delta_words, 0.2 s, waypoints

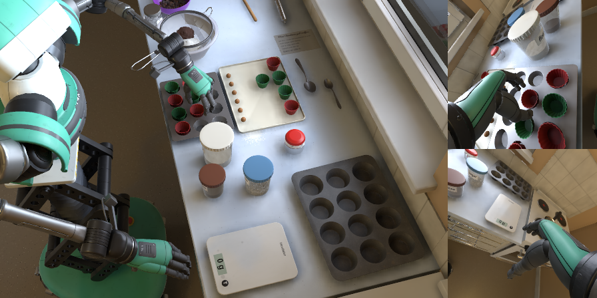R -172 1145 481, 0 100 0, 100 0 10, 96, tips 15 -12 123, 21 106 124, 4 106 125, -13 107 122, -28 104 102. L -108 1290 1087, 0 100 0, -80 0 60, 55, tips 15 -11 125, 24 -82 126, 6 -82 125, -10 -40 66, -22 -39 59. Base. Camera 1338, -2 82 58, 100 2 0

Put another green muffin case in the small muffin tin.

R right 0 L right 26 up 12 away 7 ccw 4 open 3t500501500i500498500m500498500r500500500l501500500 B500500500
